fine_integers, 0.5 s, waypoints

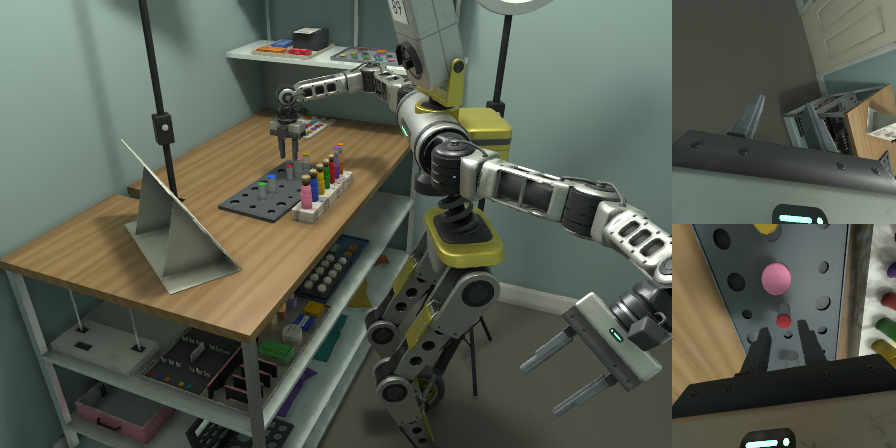R 407 -488 905, 0 0 -100, -89 45 0, 36. L 63 757 1089, 71 4 -70, 45 -80 41, 50. Base. Camera 360 1239 1606, -6 -87 -49, -100 7 0
40720,-48781,90536,16453,-26760,39,3551,6266,75695,108889,25676,8916,11010,5032,0,0,0

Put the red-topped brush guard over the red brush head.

40785,-48772,85261,16452,-26759,38,3551,6278,75705,108867,25675,8916,11013,5032,1,-1,-2
